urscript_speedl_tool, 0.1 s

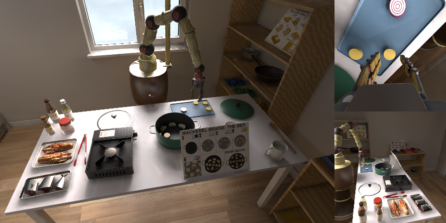R 247 949 1351, 0 100 0, -79 0 62, 63. Base. Camera 1022, 0 63 77, 100 1 0

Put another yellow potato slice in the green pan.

speedl(in_tool([-0.005, -0.003, 0.074, 0.00, 0.00, 0.00]), a=5)
rq_move(133)
set_base([0.000, 0.000, 0.00])
